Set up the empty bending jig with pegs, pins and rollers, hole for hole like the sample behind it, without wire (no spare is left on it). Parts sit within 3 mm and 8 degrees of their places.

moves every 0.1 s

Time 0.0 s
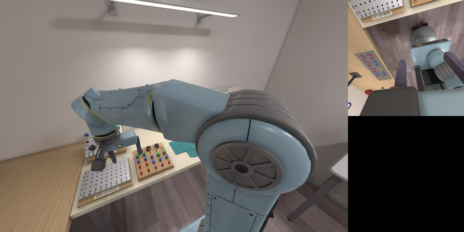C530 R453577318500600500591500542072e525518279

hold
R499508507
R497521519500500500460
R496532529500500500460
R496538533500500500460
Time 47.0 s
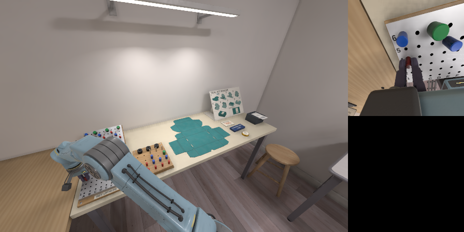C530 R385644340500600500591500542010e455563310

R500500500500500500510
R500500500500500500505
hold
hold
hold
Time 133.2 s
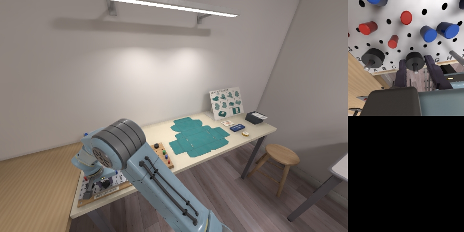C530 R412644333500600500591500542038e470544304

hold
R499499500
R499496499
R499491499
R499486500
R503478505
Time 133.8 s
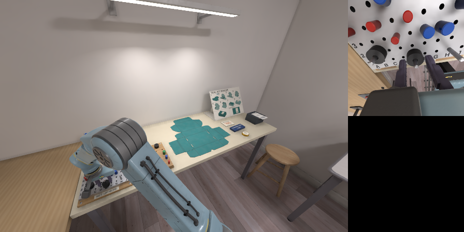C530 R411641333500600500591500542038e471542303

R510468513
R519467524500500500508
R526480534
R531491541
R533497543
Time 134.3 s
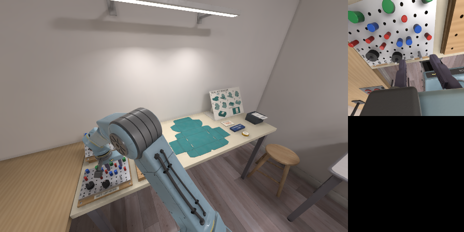C530 R422628347500600500590500543046e481537307

R533499542
R532500542
R532500542
R532501543
R532501542
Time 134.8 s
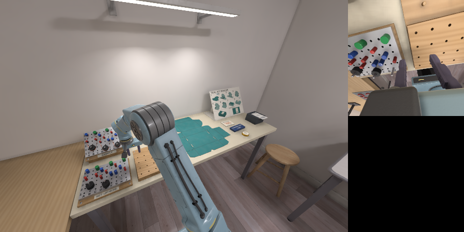C530 R440628371500600500590500543046e489538318

R532500542
R532500542
R532501542
R532506542
R530513539
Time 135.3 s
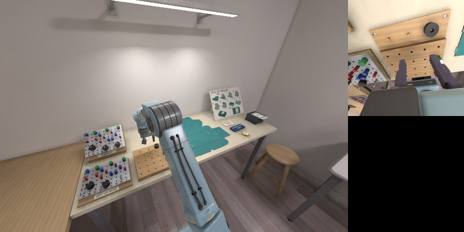C530 R458629395500600500590500543046e495543331

R524523531
R515531519
R507530509
R502520503
R500510501
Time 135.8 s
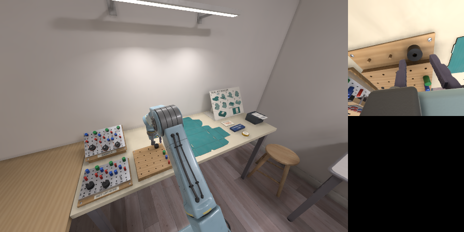C530 R465642405500600500590500543046e497550341

R499505500
hold
R500500499
hold
R500500500
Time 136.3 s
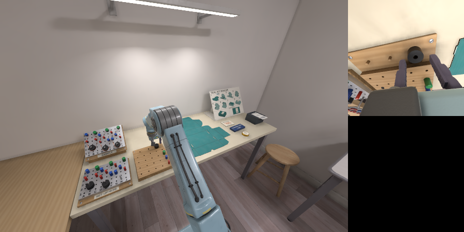C530 R465643405500600500591500543046e496551341

hold
R501503500
R501509500
R501512500
R501511501
R502507501500500500460
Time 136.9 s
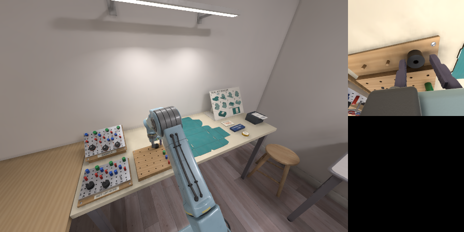C530 R466647405500600500591500542046e496552343

R502504501500500500460
R502501501500500500460
R501500500500500500466
R500497500
R500491500
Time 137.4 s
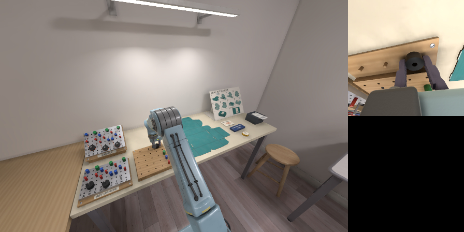C530 R467649405500600500591500542033e496553343

R499480498
R497468495
R492462487
R486464476
R480474467
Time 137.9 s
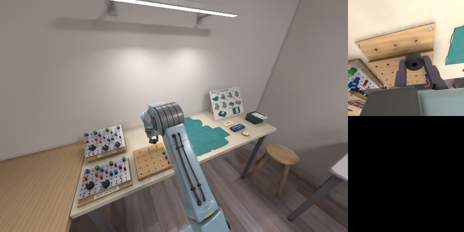C530 R463632399500600500591500542033e497544334

R475486461
R474496457
R473499455
R473499456
R474500457
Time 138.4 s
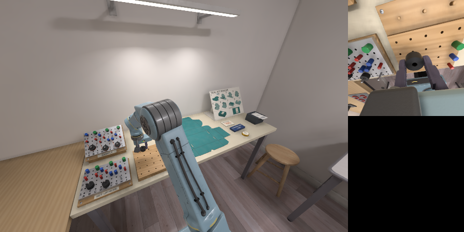C530 R449628376500600500591500542033e493537320

R473500455
R473500456
R473501457
R473501456
R476503460
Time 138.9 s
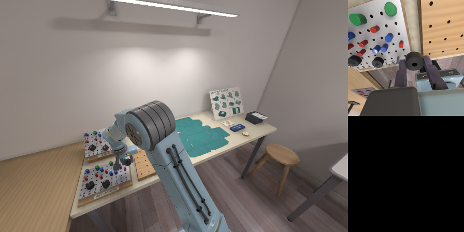C530 R434629351500600500591500542033e488533308

R480507466
R486509478
R494510491
R499508498
R500505500
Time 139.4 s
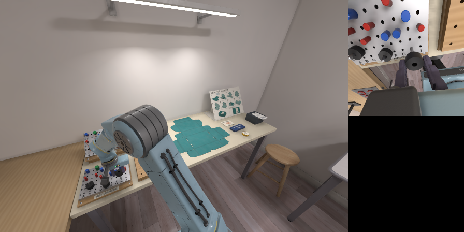C530 R428633341500600500591500542033e484534305

hold
hold
R500500500
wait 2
R500501500
R500503500
R500507500
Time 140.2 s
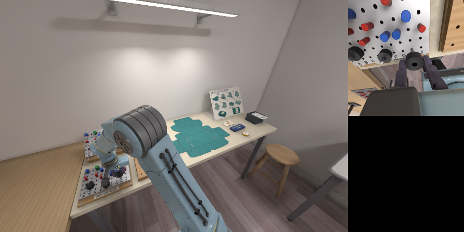C530 R428635341500600500591500542033e484535305

R500510500
R500516500
R500520500
R500518500
R500512500
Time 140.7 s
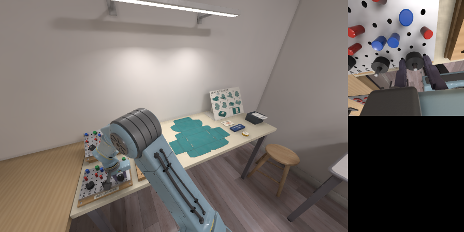C530 R428643341500600500591500543033e480538307

R500506500
hold
hold
R500500500500500500510
R500500500500500500505
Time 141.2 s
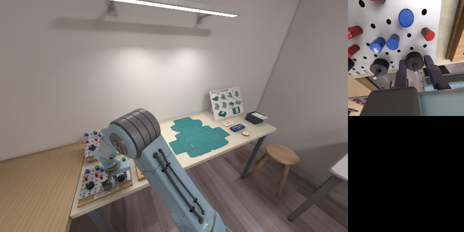C530 R428644341500600500591500542040e479539308

hold
hold
R500498500
R499496499
R499487499
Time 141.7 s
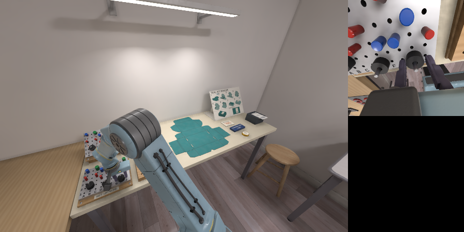C530 R428643340500600500591500542038e480538308

R499474500
R503463502
R509458504
R518460509500500500534
R527470514
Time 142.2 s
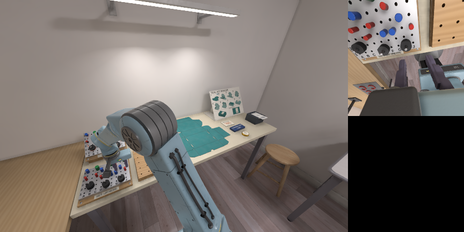C530 R433623344500600500590500543041e490531303

R533476517
R534478517
R534477517
R533478517
R526483513
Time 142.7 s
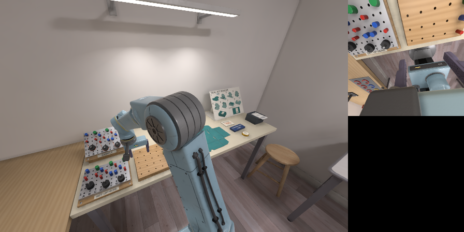C530 R452610353500600500591500543072e503525301

R512492506
R502499501
hold
R500500500
hold
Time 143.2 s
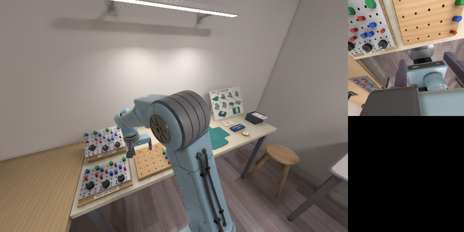C530 R453609354500600500590500543072e505524300

hold
hold
hold
hold
